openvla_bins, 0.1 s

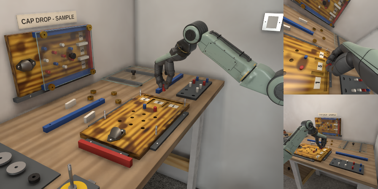R 96 -43 1011, -1 92 39, -63 -31 71, 3, tips 20 44 148, 30 66 150, 7 66 149, -14 51 68. Base. Camera 455, 0 -92 -39

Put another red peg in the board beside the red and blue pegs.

117 133 115 127 127 128 0 128 128 128 128 128 128 128 128 128 128 128 128 128 128 128
